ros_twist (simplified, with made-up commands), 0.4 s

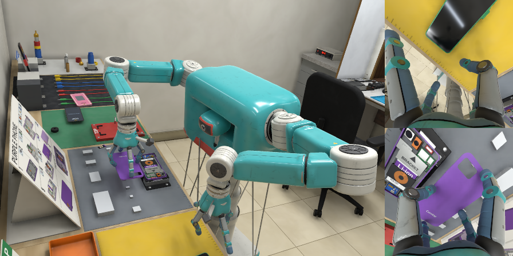R 445 -55 86, 2 1 -100, 98 -18 1, 63, tips 0 -40 123, 75 0 122, 0 37 123, -82 0 120. L 368 334 84, 0 0 -100, 99 -14 0, 57, tips 0 35 123, 96 0 108, 0 -35 123, -92 0 112. Base. Camera 850 826 740, -54 -71 -46, -82 56 11

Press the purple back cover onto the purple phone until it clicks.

right_twist: {linear: {x: -0.157, y: -0.115, z: -0.006}, angular: {x: 0.00, y: 0.00, z: 0.00}}
right_gripper: {position: 0.048}
right_thumb: {thumb_x: 0.000, thumb_y: 0.000, thumb_z: 0.000}
right_index: {index_x: 0.000, index_y: 0.000, index_z: 0.000}
right_middle: {middle_x: 0.000, middle_y: 0.000, middle_z: 0.000}
right_ring: {ring_x: 0.000, ring_y: 0.000, ring_z: 0.000}
left_twist: {linear: {x: 0.000, y: 0.000, z: 0.000}, angular: {x: 0.00, y: 0.00, z: 0.00}}
left_gripper: {position: 0.058}
left_thumb: {thumb_x: 0.000, thumb_y: 0.000, thumb_z: 0.000}
left_index: {index_x: 0.000, index_y: 0.000, index_z: 0.000}
left_middle: {middle_x: 0.000, middle_y: 0.000, middle_z: 0.000}
left_ring: {ring_x: 0.000, ring_y: 0.000, ring_z: 0.000}
cmd_vel: {linear: {x: 0.000, y: 0.000}, angular: {z: 0.000}}
